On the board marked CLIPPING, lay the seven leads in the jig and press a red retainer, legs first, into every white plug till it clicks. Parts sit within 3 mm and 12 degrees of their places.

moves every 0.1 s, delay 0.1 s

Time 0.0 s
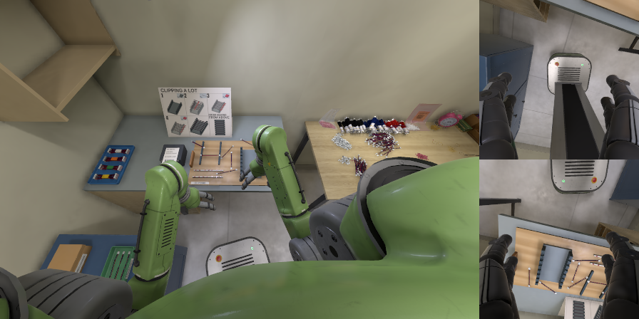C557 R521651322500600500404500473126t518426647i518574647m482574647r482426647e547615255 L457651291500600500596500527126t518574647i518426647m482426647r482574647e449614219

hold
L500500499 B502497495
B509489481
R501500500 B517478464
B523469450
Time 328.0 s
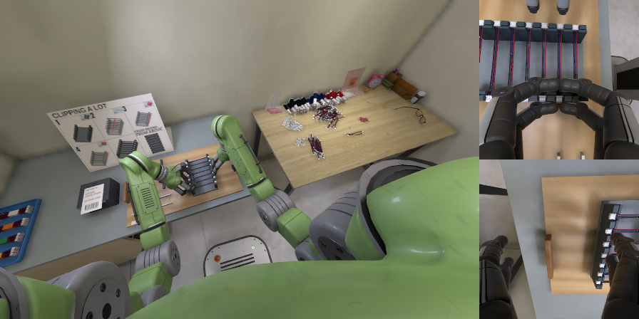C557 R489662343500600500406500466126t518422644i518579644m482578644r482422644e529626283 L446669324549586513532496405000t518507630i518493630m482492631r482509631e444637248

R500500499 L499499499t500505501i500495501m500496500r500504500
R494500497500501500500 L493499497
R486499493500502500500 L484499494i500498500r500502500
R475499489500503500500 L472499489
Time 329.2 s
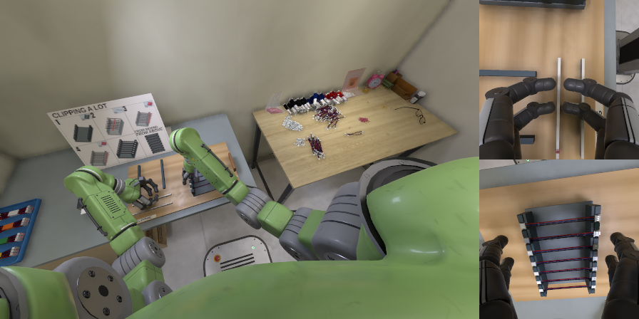C557 R457665331501600500403501475126t518422644i518579644m482579644r482422644e513627285 L405672309542590513533498406009t518513631i518488630m482488631r482512631e435629248

R501509499 L461505485500500507500
R502503500 L471506489500500506500
L481506492499500505500
L491503495
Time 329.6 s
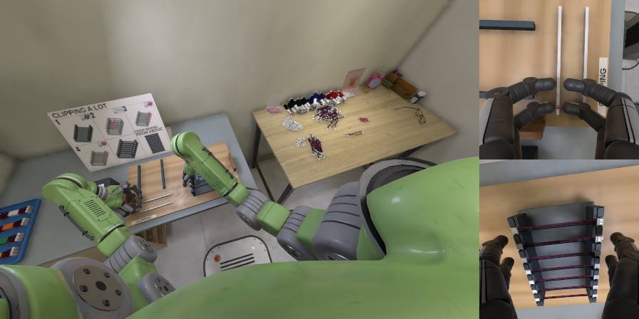C557 R457669331500600500403500475126t518422644i518579644m482579644r482422644e513630285 L389675303535593512533500406009t518513631i518488630m482488631r482512631e429628249

hold
hold
hold
R501500499
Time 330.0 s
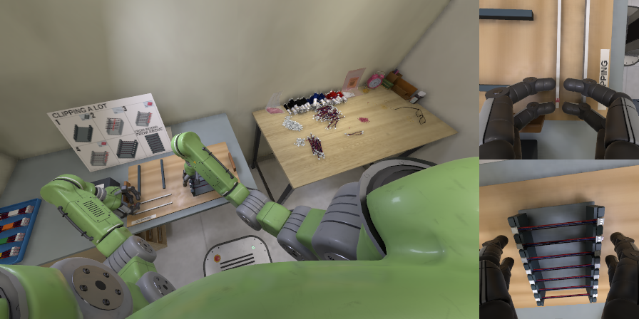C557 R457669331500600500403500475126t518422644i518579644m482579644r482422644e514630285 L387676302533594512533500406009t518513631i518488630m482488631r482512631e428629249

Rt500504503i500496502m500495502r500502501 L501500500
Rt500510502i500491502m500490502r500507502 L501501500
Rt500513502i500487502m500487502r500511503 L500502500500499500500
Ri500490501m500489501r500509502 L500503500
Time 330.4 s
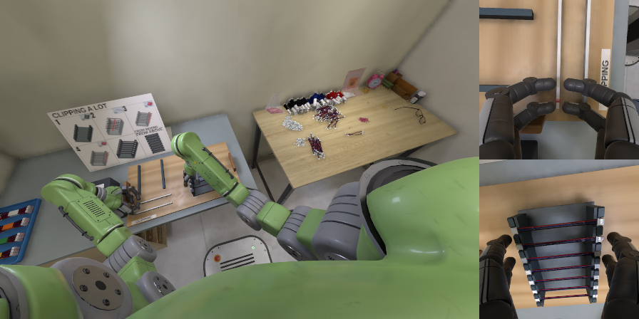C557 R457669331500600500403500475126t518429646i518572646m482571646r482426645e514630284 L387677302533594512533500406009t518513631i518488630m482488631r482512631e428629249

Rt500503500i500494500m500498500r500507501 L500503500
Rt500490498i500500501m500501500r500505500
Rt500489499r500505500
Rt500505502i500489502m500490502r500507502
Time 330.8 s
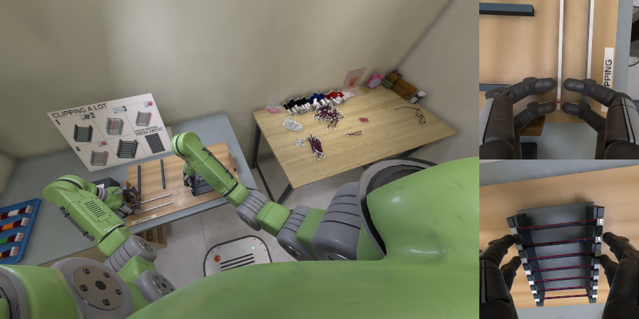C557 R457669331500600500403500475125t518428645i518569646m482569646r482434646e514630284 L387678302533594512534500406009t518513631i518488630m482488631r482512631e428630249

Rt500522505i500472503m500473504r500523504
Rt500532504i500457501m500458502r500538502
Rt500528503i500455500m500455501r500543501
hold
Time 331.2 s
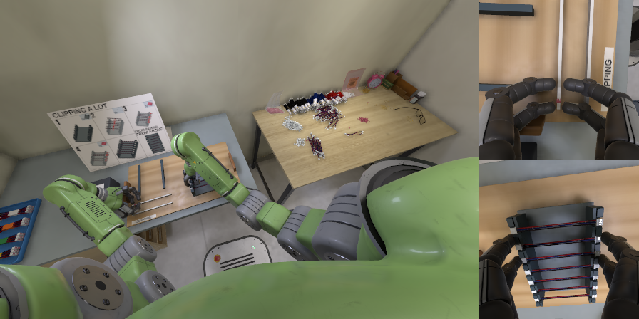C557 R457669331500600500403500475114t518434648i518564647m482565647r482436647e514630285 L387678303533594512534500406009t518513631i518488630m482488631r482512631e428630249

Rr500543500
hold
hold
hold
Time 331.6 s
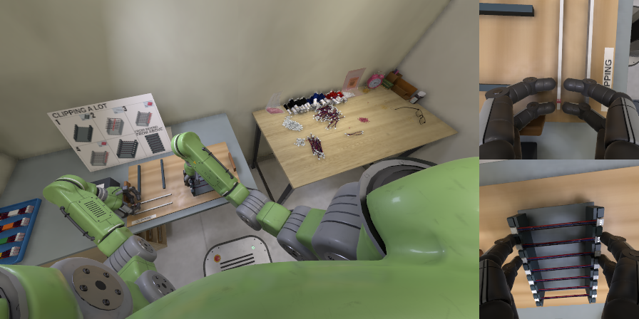C557 R457669331500600500403500475114t518434648i518564647m482565647r482436647e514630285 L387678303533594512534500406009t518513631i518488630m482488631r482512631e428630249

hold
hold
hold
hold
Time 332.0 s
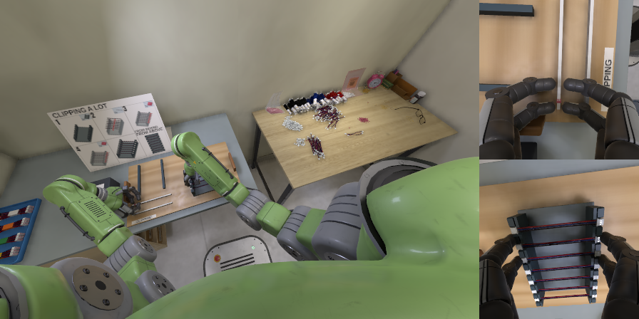C557 R457669331500600500403500475114t518434648i518564647m482565647r482436647e514630285 L387678303533594512534500406009t518513631i518488630m482488631r482512631e428630249

hold
hold
hold
Rt500525503i500459501m500458501r500540501 Lt500499500r500499500
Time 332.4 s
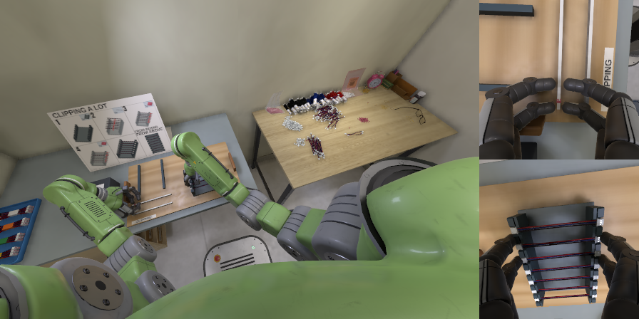C557 R457669331500600500403500475114t518434648i518564647m482565647r482436647e514630285 L387678303533594512534500406009t518513631i518488630m482488631r482512631e428630249

Rt500512502i500480503m500480503r500519503 Lt500494500i500505500m500505500r500495500
R502499500500501500500t500499500i500500501m500500501r500500501
Ri500501500m500501500r500499500 Li500505500m500505500r500495500
Rt500498500i500501500m500501500r500499500 L501498500t500496500i500505500m500505500r500495500
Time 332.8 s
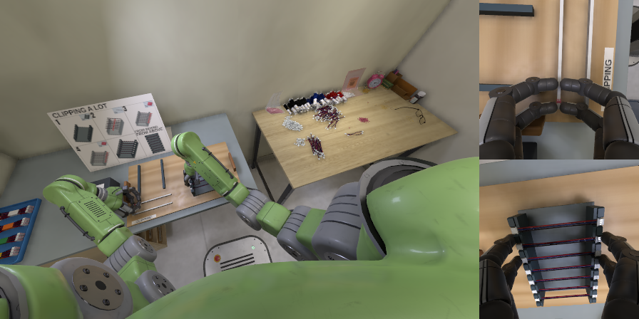C557 R457669331500600500403500475117t518433648i518566647m482568647r482435647e514630285 L387678303533594512534500406000t518507631i518492631m482491631r482508631e428630249

Rt500498500i500501500m500501500r500498500 L502491500t500500499i500502498m500502498r500497498
Rt500497500i500502500m500502500r500497500 L505483500t500499498i500504497m500506496r500494496
R501499499t500492498i500509499m500508499r500491499 L516479502t500500499i500502498m500503497r500497497
R501498499t500491497i500510498m500509498r500490497 L530479505t500500499
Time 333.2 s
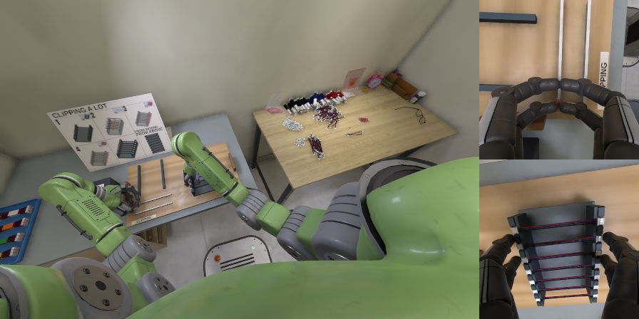C557 R457669331500600500403500475124t518429648i518569646m482571646r482431647e514630285 L389673303533594512534500406000t518507630i518494630m482491631r482508631e428628249

R501491499r500492497 L543487508501501498500i500501499
R504483499t500497498 L551495511501503496500
R517482502i500501499 L554499512501506493500
R531485506 L554500511502508491500
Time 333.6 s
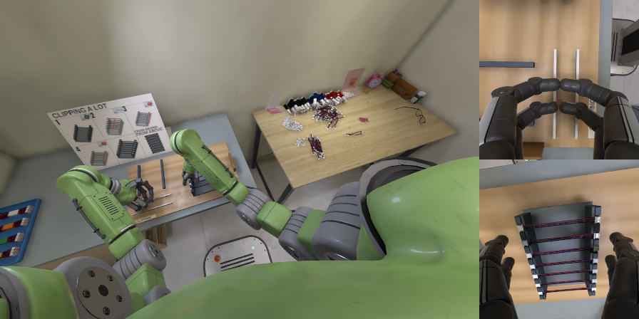C557 R458664331500600500403500475126t518422645i518578645m482578645r482422644e513629285 L407668307536592512531500405000t518508630i518494629m482491631r482508631e436628246

R545492508500499500500 L554500511502508490500t500497499i500504498m500506496r500494496
R553497509500497500500 L554500512502508491500t500496498i500506497m500509495r500491495
R553500510500496499500 L552500511502506493500t500498499i500504498m500506496r500494496
R547500509500495499500 L547500510502504494500t500501500i500501500m500503498r500497498
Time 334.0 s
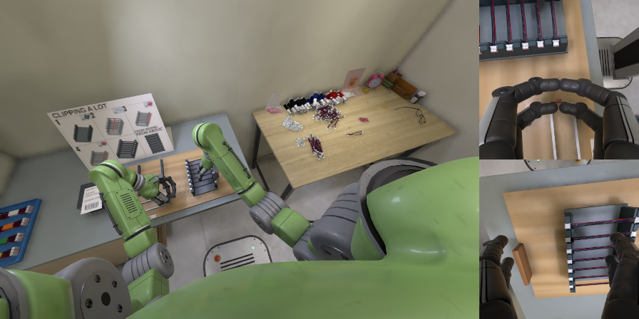C557 R477661335499600500404499473126t518421644i518578644m482579645r482422644e524627282 L430669313548587509520499402000t518507629i518494629m482491631r482508631e442630245

R536500507500495499500 L537501509t500500501
R524501504500496499500 L527501508t500499500
R512501502 L517501505
R504500500 L509501502t500499499i500501499
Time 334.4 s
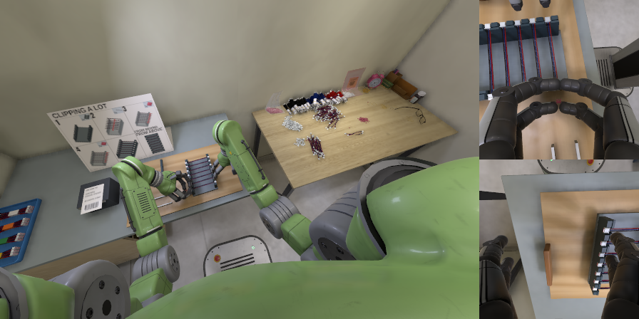C557 R490662338500600500406500467126t518421644i518578644m482579645r482422644e531627279 L445669317552585509517500401000t518507630i518494630m482491631r482508631e444636244

hold
L501499500i500501499
hold
hold
hold
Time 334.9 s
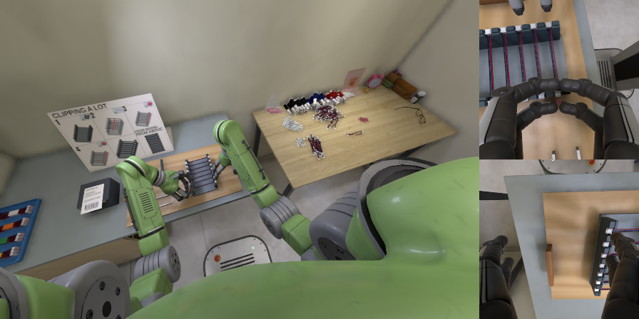C557 R491662338500600500406500467126t518421644i518578644m482579645r482422644e531627279 L446669317552585509517500402000t518507630i518494630m482491631r482508631e445637244

hold
hold
Re503479496 Le502483496
R500500500
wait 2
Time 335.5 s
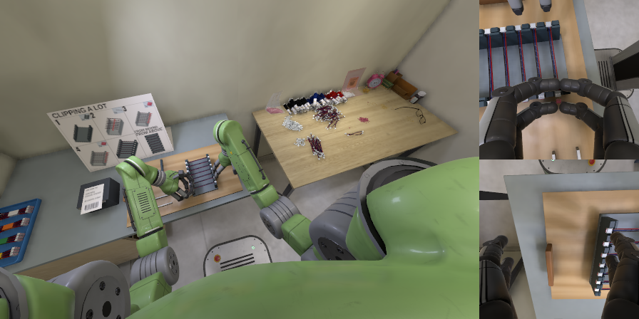C557 R491662338500600500406500467126t518421644i518578644m482579645r482422644e531627279 L446669317552585509517500401000t518507630i518494630m482491631r482508631e445632243

hold
L501500500498501499500
L502500500496501499500
L502499500
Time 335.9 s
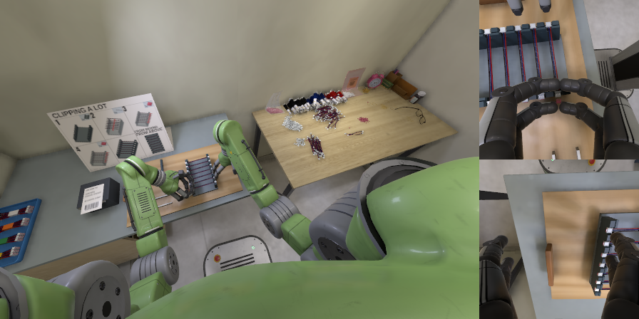C557 R491662338500600500406500467126t518421644i518578644m482579645r482422644e531627279 L446669317553585508517498401000t518507630i518494630m482491631r482508631e445632244

L503499499
hold
L501500499
L500500500
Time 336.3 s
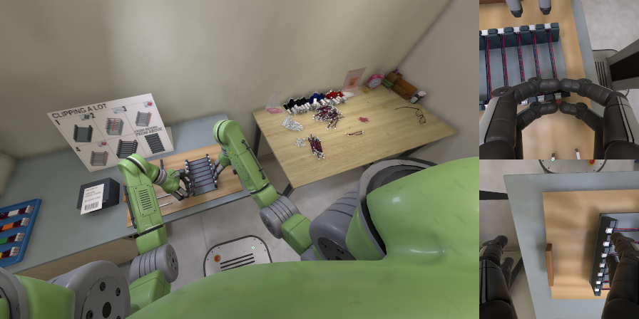C557 R491662338500600500406500467126t518421644i518578644m482579645r482422644e531627279 L447669317553585505516496401000t518507630i518494630m482491631r482508631e445632245

L500499501r500496498
L501499501
hold
hold
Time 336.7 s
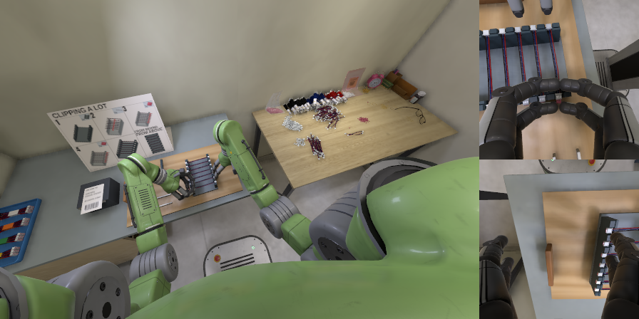C557 R491662338500600500406500467126t518421644i518578644m482579645r482422644e531627279 L447669318553584505516496401000t518507630i518494630m482491631r482508631e445632245

hold
hold
hold
hold
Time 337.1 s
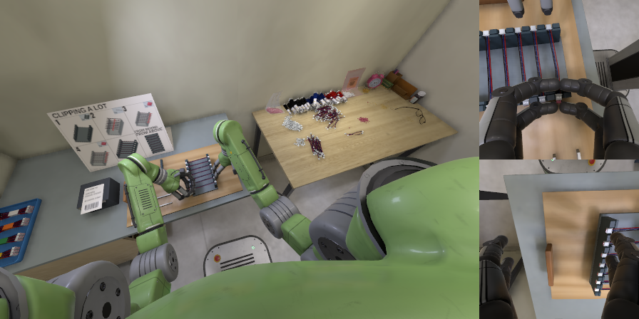C557 R491662338500600500406500467126t518421644i518578644m482579645r482422644e531627279 L447669318553585505516496401000t518507630i518494630m482491631r482508631e445632245

hold
L501500500499496504500
L502500500497492509500
L504500500497490512500
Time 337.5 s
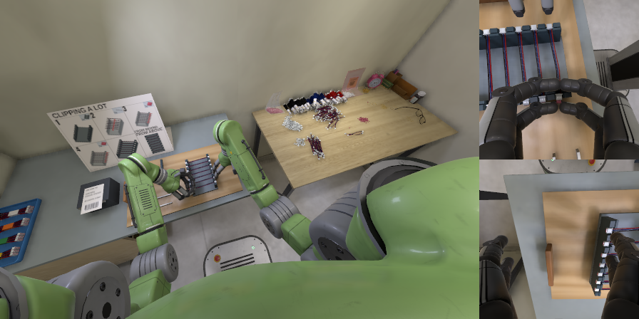C557 R491662338500600500406500467126t518421644i518578644m482579645r482422644e531627279 L447669318551586506519496402000t518507630i518494630m482491630r482509631e445632245

L504500500498490511500
L502499500499493506500
hold
hold
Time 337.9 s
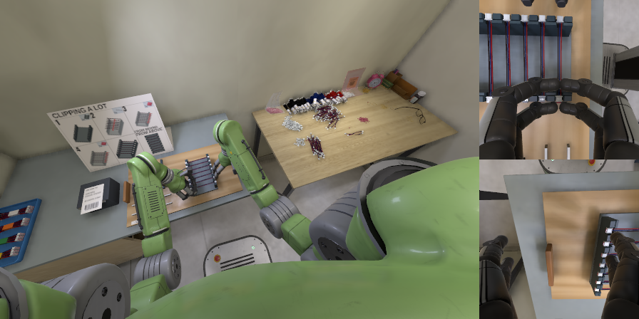C557 R490662338500600500406500467126t518421644i518578644m482579645r482422644e531627279 L448670318537592509532496406000t518507630i518494630m482491630r482508631e447633242

hold
hold
hold
hold
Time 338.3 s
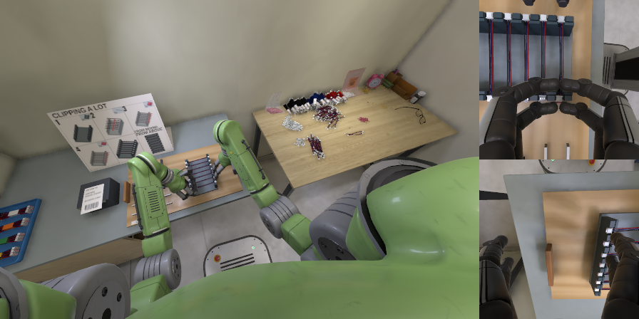C557 R491662338500600500406500467126t518421644i518578644m482579645r482422644e531627279 L448670318538592509533496406000t518507630i518494630m482491630r482508631e447633242

hold
hold
Lr500497498
L501500499t500502500i500498500m500500499r500499498
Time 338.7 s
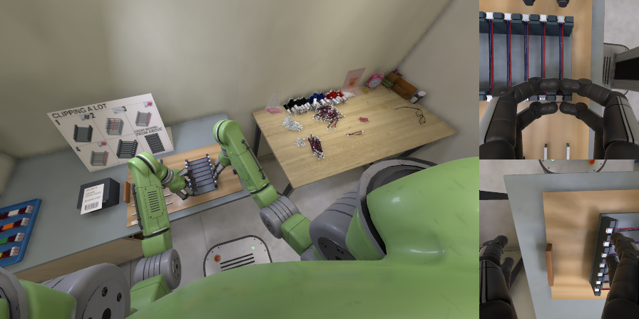C557 R491662338500600500406500467126t518421644i518578644m482579645r482422644e531627279 L448670318538592509533496406000t518507630i518494630m482491630r482508631e447633242

L501500499500500501500t500504501i500495501m500498500r500502499
R500499498 L499499499t500504501i500494501m500497500r500504500
R494499496500501500500 L493498498
R485500494 L485497496i500498500
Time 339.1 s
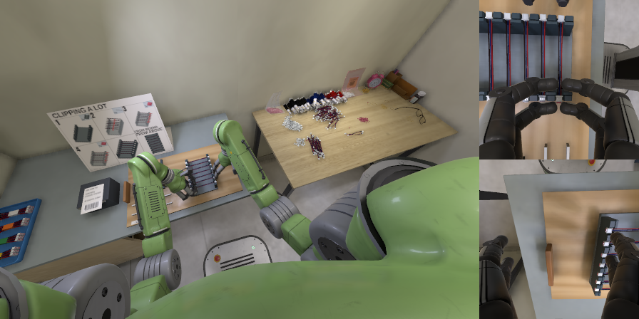C557 R490662338500600500406500467126t518421644i518578644m482579645r482422644e531627279 L448670318537593509533496406005t518511631i518490630m482490630r482510630e447633242

R475500490500502500500 L475494496t500501500m500499500
R467499486500503500500 L466490498
R459499484500504500500 L458486504501500499500
R454500482500504501500 L455483509502500499500
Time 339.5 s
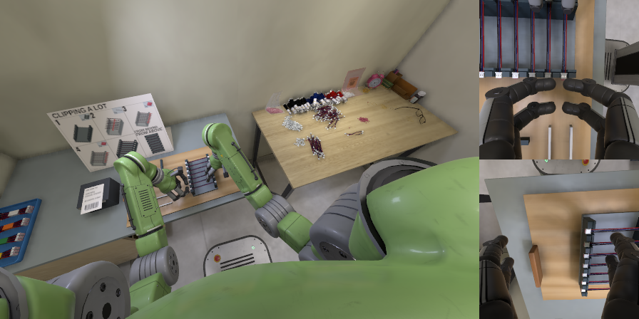C557 R480662334501600500405501470126t518421644i518578644m482579645r482422644e527627280 L437667317537592509533496406008t518512631i518488630m482488630r482512631e445630244

R454501482 L458483510502500499500
R459502484500502501500 L464485508503499498500
R474509489 L473488505503499498500
R489516494 L482491503503500499500
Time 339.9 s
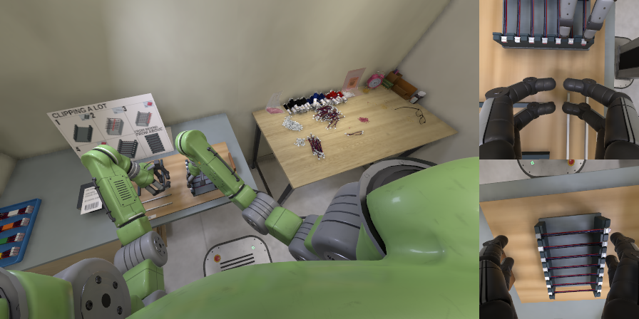C557 R461663327501600500403501474126t518421644i518578644m482579645r482422644e517628281 L419661321540591512533498406008t518512631i518488630m482488630r482512631e437624252

R498515497 L492494502
R501509499
R502504500
hold
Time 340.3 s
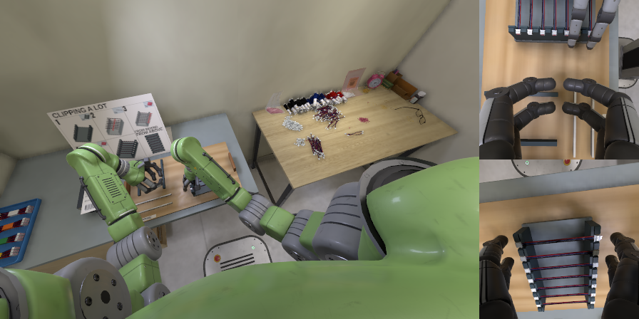C557 R458669325501600500403501474126t518421644i518578644m482579644r482422644e516632281 L414658322541590514533500406008t518512631i518488630m482488630r482512631e434622254

hold
R501499499
Rt500505502i500498501m500495502r500502501
Rt500511502i500492502m500489502r500508502
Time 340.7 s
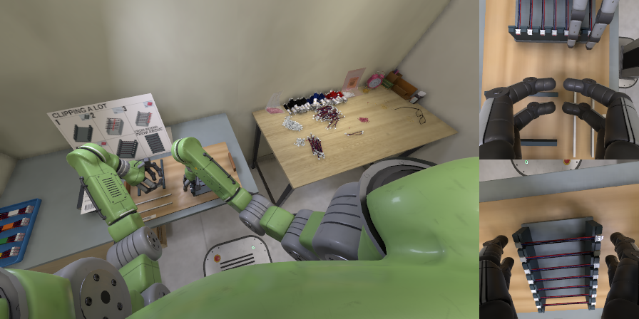C557 R458669325500600500403500474126t518421644i518578644m482579644r482422644e516632281 L414658322541590515533500406008t518512631i518488630m482488630r482512631e434622254

Rt500513502i500489503m500486502r500512503
Rt500508501i500490502m500489501r500509502
Rt500501500i500493501m500495500r500507501
Rt500489498i500495500m500501500r500505500
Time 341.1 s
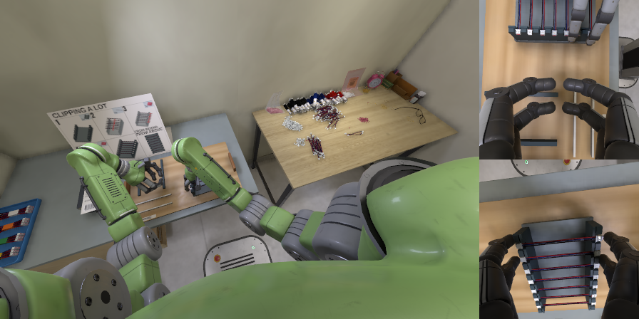C557 R458669325500600500403500474120t518433646i518569647m482567646r482432647e516632281 L414658322541590515533500406008t518512631i518488630m482488630r482512631e434622254

Rt500494500i500499500m500498501r500501500
Rt500510503i500484503m500482503r500515503
Rt500526506i500468504m500466503r500532504
Rt500531504i500456501m500455500r500544501
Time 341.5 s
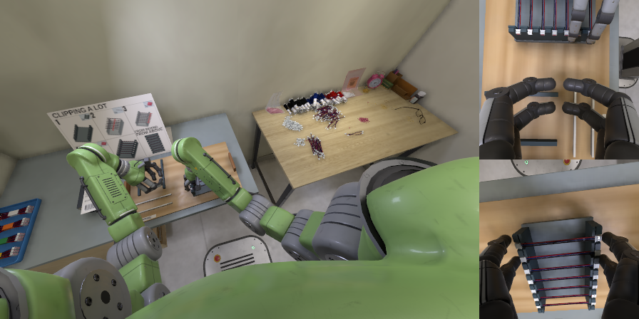C557 R458669325500600500403500474122t518429647i518566646m482566647r482434646e516632281 L414658322541590515533500406008t518512631i518488630m482488630r482512631e434622254

Rr500544501
Rm500455500
hold
hold
hold
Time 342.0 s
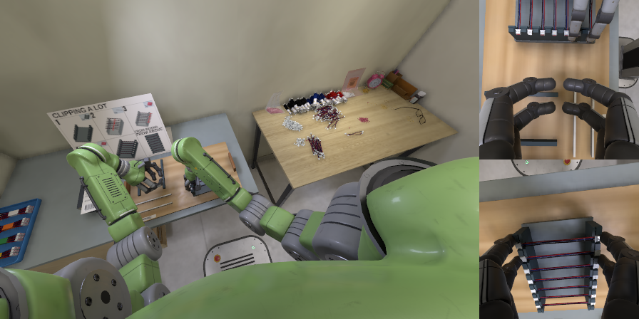C557 R458669325500600500403500474114t518434648i518563647m482565647r482435647e516632281 L414658322541590515533500406008t518512631i518488630m482488630r482512631e434622254

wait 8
Rt500514503i500477503m500475503r500524503
Rt500501501i500498501m500498501r500502501
Rt500499500i500501500m500501500r500499500
Rt500499500i500501500m500501500r500499500
Rt500499500i500501500m500501500r500499500
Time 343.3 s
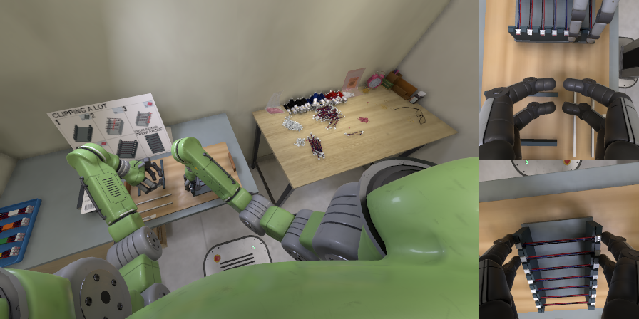C557 R458669325500600500403500474118t518432648i518566647m482567647r482433647e516632281 L414658322541590515533500406008t518512631i518488630m482488630r482512631e434622254

Rt500498500i500501500m500502500r500498500
Rt500493498i500508499m500508499r500492499
Rt500491497i500511498m500511498r500490498
Rt500493497i500509498m500508498r500492498
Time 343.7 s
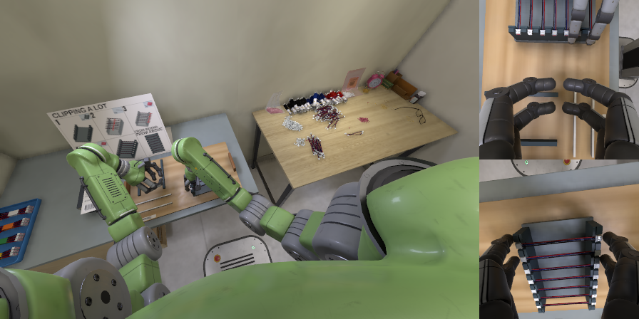C557 R458669325500600500403500474126t518427647i518572646m482573646r482427646e516632281 L414658322541590515533500406008t518512631i518488630m482488630r482512631e434622254

Ri500504498r500496498
hold
Ri500501499
hold
hold
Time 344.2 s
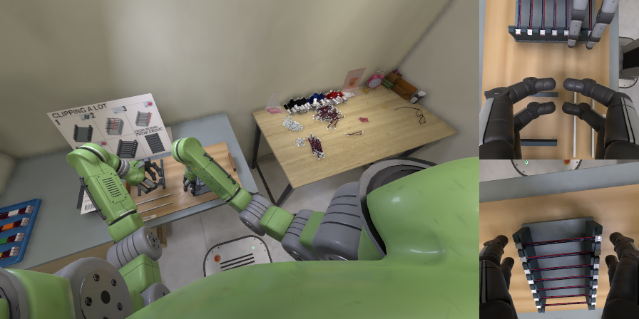C557 R458669325500600500403500474126t518421644i518578644m482579644r482422644e516632281 L414658322541590515533500406008t518512631i518488630m482488630r482512631e434622254

R501492499
R503483501500499500500
R512479507500498500500
R524479513500497500500
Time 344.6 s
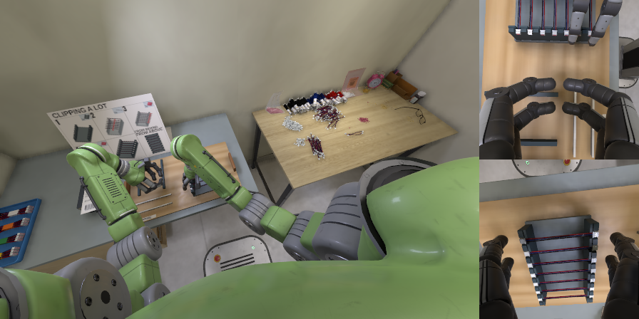C557 R459665326500600500404500473126t518421644i518578644m482579644r482421644e516630281 L414658322541590515533500406008t518512631i518488630m482488630r482512631e434622254

R535480520500497500500
R542483524500497500500
R541486524500497500500
R536488521500498499500
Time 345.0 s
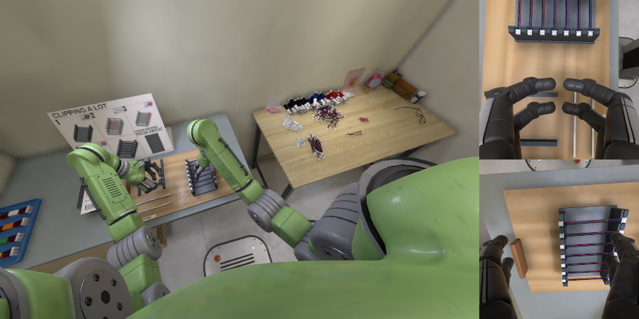C557 R474657335499600500405499469126t518421644i518578644m482579644r482421644e522623282 L414658322541590515533500406008t518512631i518488630m482488630r482512631e434622254

R527491516500498499500
R518494511
R509497505
hold
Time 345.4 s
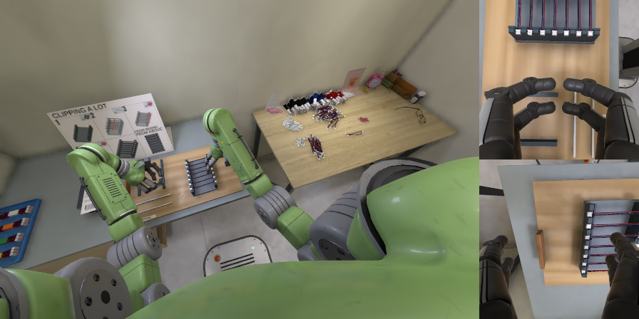C557 R484653342500600500406500467126t518421644i518578644m482579644r482421644e526619284 L414658322541590515533500406008t518512631i518488630m482488630r482512631e434622254

hold
hold
R494501499500499500500 L493499496
R485504498500498500500 L483497493
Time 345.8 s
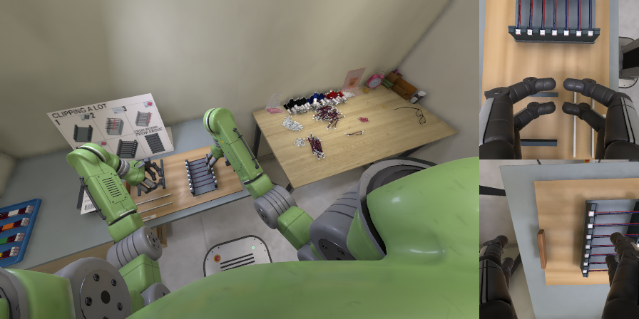C557 R484653342500600500406500467126t518421644i518578644m482579644r482421644e527619284 L414658322541590514533500406008t518512631i518488630m482488630r482512631e434622254

R473507497500497500500 L472495490
R464509497500496500500 L462495486
R456510496501496500500 L454494483
R453512495501496501500 L451492482
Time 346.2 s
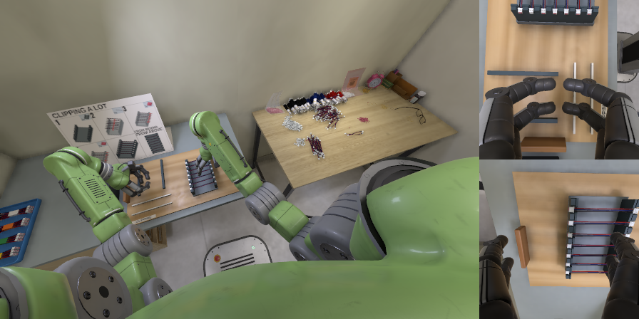C557 R470657341501600499408501462126t518421644i518578644m482579644r482421644e520621287 L400657317541590515533500406008t518512631i518488630m482488630r482512631e429617255

R457517495500497501500 L454493483
R467522496500498501500 L459493485
R482525498 L469494488
R495524499 L480495491
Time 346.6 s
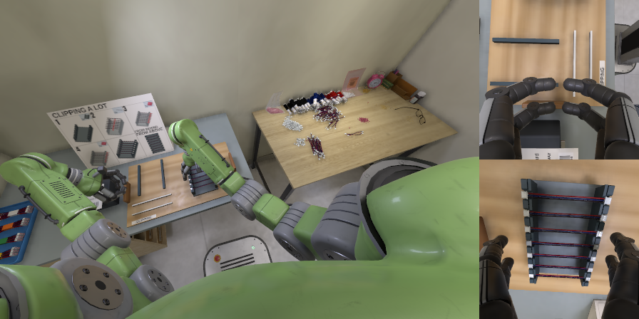C557 R454666339502600499409501458126t518421644i518578644m482579644r482421644e510623290 L381654310542590515533500406008t518512631i518488630m482488630r482512631e418609256

R502518499 L491497495
R503510499
hold
hold
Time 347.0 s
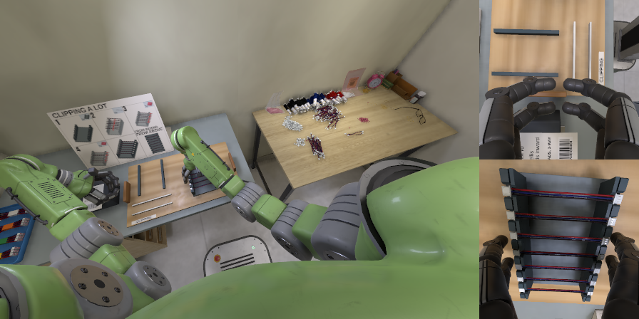C557 R453673339500600500409500458126t518421644i518578644m482579644r482421644e510627290 L377653309541590515533500406008t518512631i518488630m482488630r482512631e414607257

hold
Rt500507502i500495502m500493502r500505502
Rt500513502i500490502m500487502r500510502
Rt500512502i500489502r500510502
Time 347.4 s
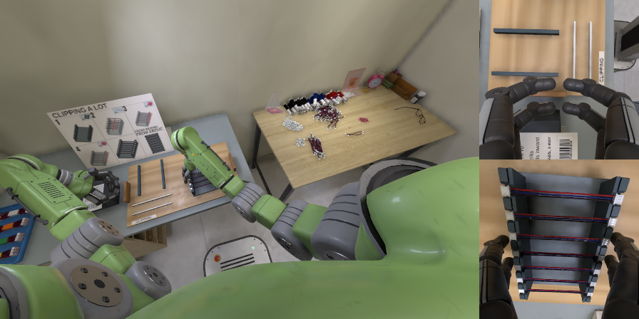C557 R453673339500600500409500458126t518425645i518576645m482575645r482424645e510627290 L377653309541590515533500406008t518512631i518488630m482488630r482512631e415607257

Rt500506500i500492501r500508501
Ri500499501m500495500r500502501
Rt500499500
Rt500501500
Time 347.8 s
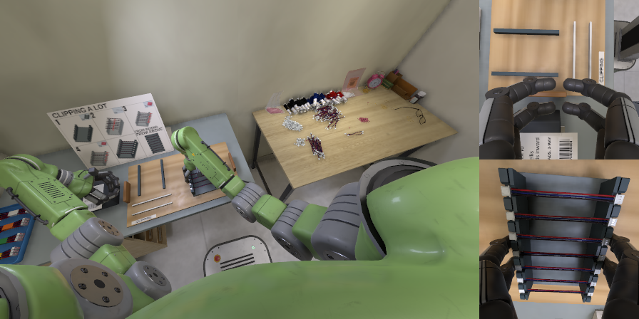C557 R453673339500600500409500458119t518434646i518570646m482564646r482430646e510627290 L377653309541590515533500406008t518512631i518488630m482488630r482512631e415607257

Rt500503500m500500501
Rt500504500i500499500
Rt500505502i500490503m500488502r500512503
Rt500517503i500470504m500469501r500530504
